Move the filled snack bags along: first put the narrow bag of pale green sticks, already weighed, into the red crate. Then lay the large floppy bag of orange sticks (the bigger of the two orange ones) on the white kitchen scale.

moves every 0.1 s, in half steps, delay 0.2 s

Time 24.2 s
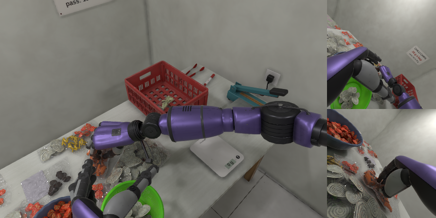C546 R413714393456589513410457489001t528566714i536592717m507594719r478593713l452596691e593635371 L458639329518528594598489485168t526519716i537318718m507317719r478316713l451319680e472706175

R514396494t500508498i499496499m500493498r500497500l500497500
R514408494i499496499m500493498r500497500
R511428494t500509498e487478499
R510448495i500495499m500492497
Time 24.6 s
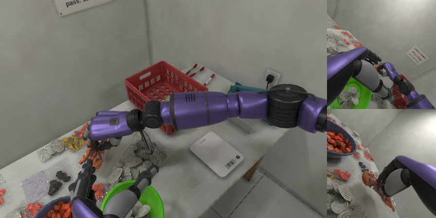C546 R414695393456588515410457489000t528569714i536589716m507592719r478590713l451593691e597623378 L458638329518528594598489485168t526519716i537318718m507317719r478316713l451319680e472706175

R508470494t500509498
R505486491m501492497
Rt500510497i500494498
Rt500511497m501492497
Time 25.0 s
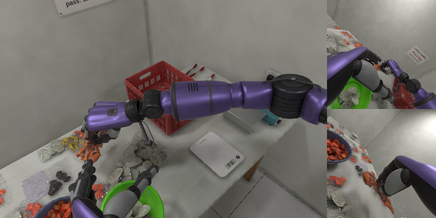C546 R415686393457589514410458489000t528569715i536589717m506590720r478588713l452592691e598619380 L458639329518528594598489485168t526519716i537318718m507317719r478316713l451319680e472706175

hold
Ri499493498
Rt500512496
R508492494i499492498
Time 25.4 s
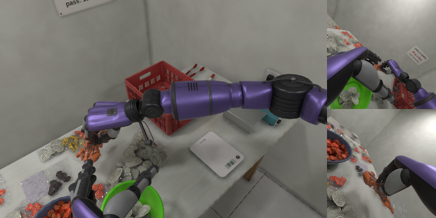C546 R415686393457589513410458489000t528569715i537589718m507588720r478588713l452592691e598619380 L458638329518529594598489485168t526519716i537318718m507317719r478316713l451319680e472706175

R524478495
R542460495
R565442497t501513496i500492497
R579434497500502497500e557476539
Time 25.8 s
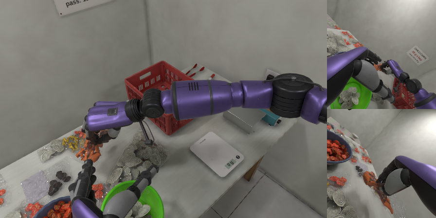C546 R419683393456589514410457489000t527569715i536588719m507588720r478588713l452592691e603617383 L458639329518528594598489485168t526519716i537318718m507317719r478316713l451319680e472706175

R586436498498506496500e562476538
R591440499498510496500e561484534
R595448500500512494500e562492530
R596452499500514494500e561490526
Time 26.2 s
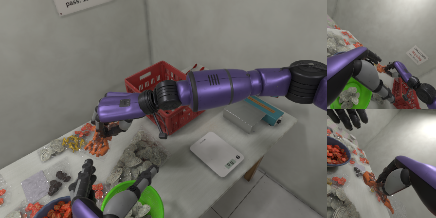C546 R436668393455588517411455495000t528569716i537588719m507587720r478588713l452592691e621613394 L458638329518528594598489485168t526519716i537318718m507317719r478316713l451319680e472706175

R597460495498514493500
R597462492497514492500
R602468493498516490500
R603472494498518490500
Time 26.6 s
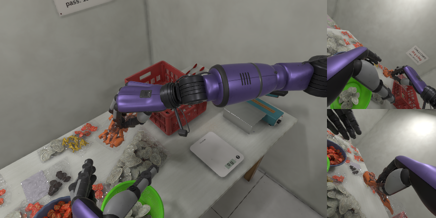C546 R454659394456587522411454505000t528569716i537588719m507587719r478588713l452592691e639615400 L458638329518528594598489485168t526519716i537318718m507317719r478316713l451319680e472706175

R603480494498518490500e549486512
R603484497498518490500e550484511
R605490498500520492500e547488508
R606498497500520492500e548492506
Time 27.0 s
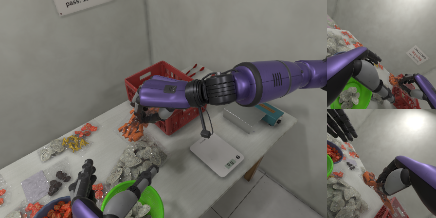C546 R479652394461588528413455520000t527570716i537588719m507587719r478588713l452592691e655615403 L458639329518528594598489485168t526519716i537318718m507317719r478316713l451319680e472706175

R606508497498520490500
R605516498498520490500
R602528499498520490500
R599540499500520492500e538512497
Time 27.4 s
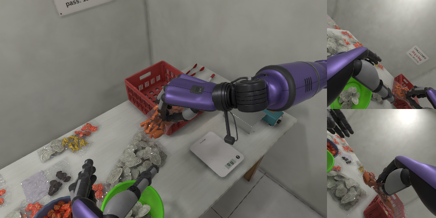C546 R502653394465588533418455534000t527570716i537588719m507587719r478588713l452592691e670616404 L458639329518528594598489485168t526519716i537318718m507317719r478316713l451319680e472706175

R595552497500520492500
R589562498500520492500
R581572498498520490500t501513496
R575578498498520490500e515532492
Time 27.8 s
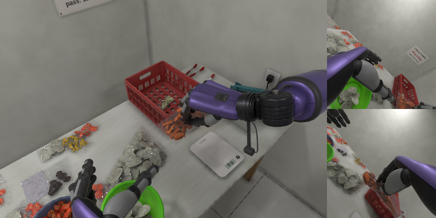C546 R520661394469588537423455544000t527570715i537588719m507587719r478588713l452592691e683622402 L458639329518528594598489485168t526519716i537318718m507317719r478316713l451319680e472706175

R568586497500518492500i499491497e512536490
R561590499501516493500e511542488
R554596498500512494500e514544485
R548600498500508494500e519542485
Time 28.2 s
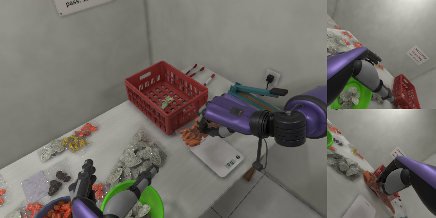C546 R536678394476589540428456554000t527570716i537589719m507587719r478588713l452592691e690630400 L458638329518528594598489485168t526519716i537318718m507317719r478316713l451319680e472706175

R540596498e521538484
R534588499e519534485
R524572498498500496500e511526488
R520556496t502513496e505522491
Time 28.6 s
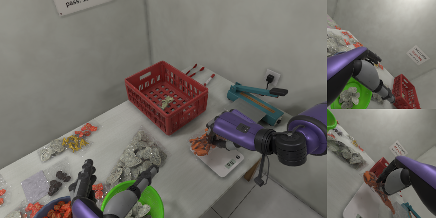C546 R545698394479589541430457557000t526570716i537588719m507587719r478588713l452592691e697638396 L458638329518529594598489485168t526519716i537318718m507317719r478316713l451319680e472706175

R514538497i499490496e498516493
R511530497e498512496
R506514500e494506497
Re492502500
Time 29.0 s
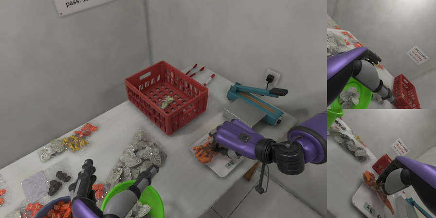C546 R548710394480589541430458558000t526571716i537588719m507587719r478588713l452592691e699642394 L458638329518529594598489485168t526519716i537318718m507317719r478316713l451319680e472706175

hold
hold
R501500499
hold
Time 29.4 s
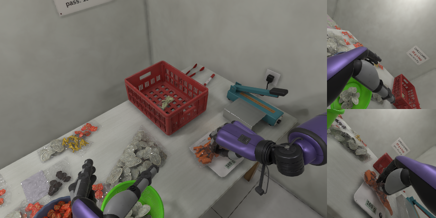C546 R549711394481589540430459558000t526570716i537588719m507587719r478588713l452592691e700642394 L458639329518529594598489485168t526519716i537318718m507317719r478316713l451319680e472706175

Ri499491496m500496497
R504500496t501497500i500506501m499510501r498514503l497512504
R508500491t501472504i502538505m499543505r498542504l494535506
R509498490t501454504i502563503m500560503r499558501l498552501
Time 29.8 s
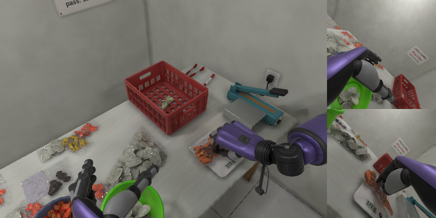C546 R549711394481589540430459558000t526571716i537589719m507587719r478589713l451593691e700642394 L458639329518529594598489485168t526519716i537318718m507317719r478316713l451319680e472706175

R512496490t498445501i499556498m501545499r502540498l503543496
R512484490t498450496i498528495m501518496l503524495
R512466490t499461495i499507497m500511497r501511498l504513496e493486507
R512442490t500473495e493474513
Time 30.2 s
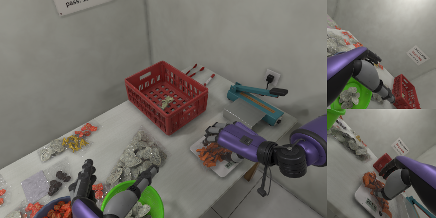C546 R551711392480589541430458557101t526523719i537652721m507646721r478647715l449649693e702642393 L458639329518528594598489485168t526519716i537318718m507317719r478316713l451319680e472706175

R512424492l502503499e495466514
R508404500497500497500t499494499l500501500e494454516
R503394506494500495500t498498500l500501500e490442520
R494390516494500495500t498503501l500501500e483438522
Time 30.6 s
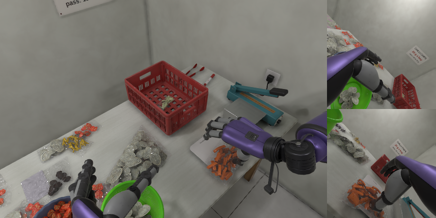C546 R553698391480589540430458558140t527489714i537655719m507655719r478656713l452657690e703634395 L458638329518528594598489485168t526519716i537318718m507317719r478316713l451319680e472707175

R488396522494500495500t499507501l500501500e481442521
R488414522496500496500t500513501e482454516
R491434516497500497500t501516501
R495464506t500512501
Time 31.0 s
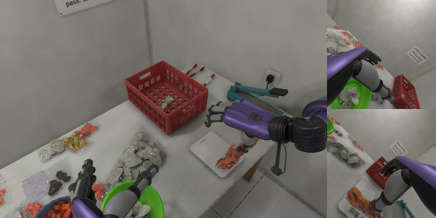C546 R552677394483592536428464559135t525494715i537655719m507656719r478656713l452658690e702622399 L458638329518528594598489485168t526519716i537318718m507317719r478316713l451319680e472706175

hold
R501498499t499504501
Rt500503501
Rt500504501
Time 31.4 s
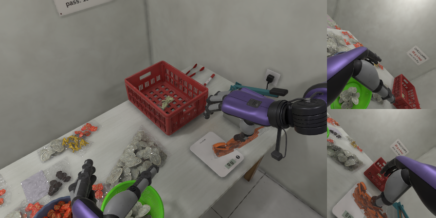C546 R551670396484593534428465560121t526508716i537655719m507656719r478656713l452659690e701619400 L458639329518528594598489485168t526519716i537318718m507317719r478316713l451319680e472706175

hold
hold
hold
hold
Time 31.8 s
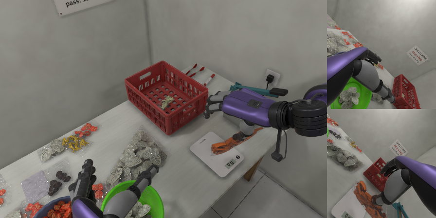C546 R551670396483592535428464559118t526511717i537655719m507656719r478656713l452659690e701620400 L458639329518529594598489485168t526519716i537318718m507317719r478316713l451319680e472706175

hold
Rt500500501
Rt500499500
hold
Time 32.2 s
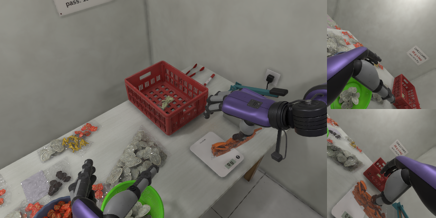C546 R551670396483592535428464559118t526511717i537655719m507656719r478656713l452659690e701620400 L458639329518529594598489485168t526519716i537318718m507317719r478316713l451319680e472706175

hold
hold
hold
hold
